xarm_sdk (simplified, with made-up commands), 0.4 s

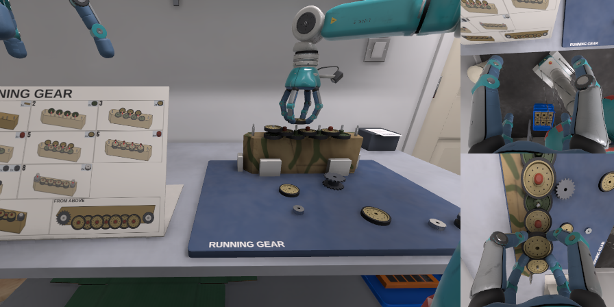R 400 -553 981, 0 2 -100, -5 100 2, 43, tips 0 -28 123, 28 0 123, 0 29 123, -28 0 123. L 415 -52 1112, 0 0 -100, 0 -100 0, 126, tips 0 73 123, 73 0 123, 0 -73 123, -73 0 123. Base. Head -43 21. Camera 145 -63 1077, 68 -64 -36, -68 -73 0
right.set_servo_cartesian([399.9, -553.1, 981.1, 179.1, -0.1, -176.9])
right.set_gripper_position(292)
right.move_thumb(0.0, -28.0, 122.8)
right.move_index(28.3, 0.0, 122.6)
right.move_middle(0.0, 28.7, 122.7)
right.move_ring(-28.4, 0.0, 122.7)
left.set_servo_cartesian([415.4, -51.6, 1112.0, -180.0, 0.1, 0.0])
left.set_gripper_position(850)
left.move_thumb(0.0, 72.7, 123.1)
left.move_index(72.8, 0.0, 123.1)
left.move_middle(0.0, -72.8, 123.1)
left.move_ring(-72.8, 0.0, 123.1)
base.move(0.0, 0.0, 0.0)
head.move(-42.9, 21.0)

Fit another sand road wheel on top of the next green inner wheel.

right.set_servo_cartesian([399.7, -552.1, 972.9, 179.1, -0.1, -176.9])
right.set_gripper_position(192)
right.move_thumb(0.0, -18.5, 119.9)
right.move_index(14.1, 0.0, 118.0)
right.move_middle(0.0, 14.5, 118.1)
right.move_ring(-14.2, 0.0, 118.0)
left.set_servo_cartesian([415.6, -51.6, 1112.0, -180.0, 0.0, 0.0])
base.move(-0.1, -0.1, 0.0)
